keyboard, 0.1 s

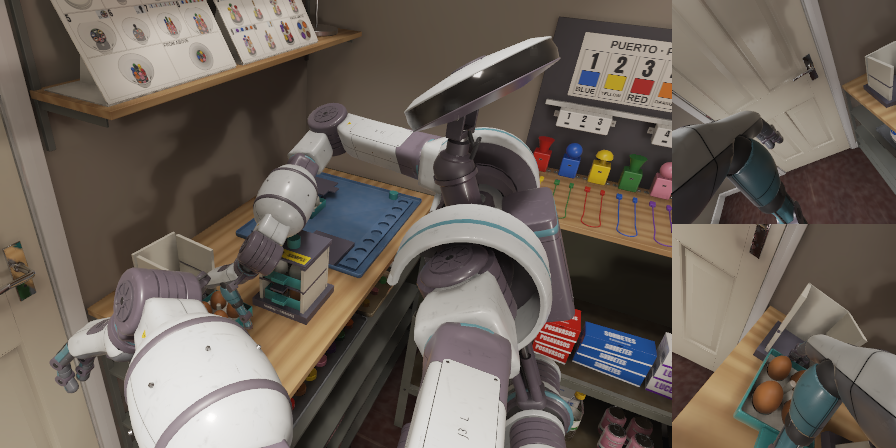R -251 877 1004, 0 100 0, -85 0 53, 119, tips 21 -28 144, 31 139 148, 7 139 150. L -304 627 533, -1 100 0, 96 1 -29, 119, tips 22 14 152, 30 -130 154, 6 -130 154. Base. Camera 931, 3 51 86, 100 -5 0

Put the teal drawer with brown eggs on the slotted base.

R> a5 r1 w3
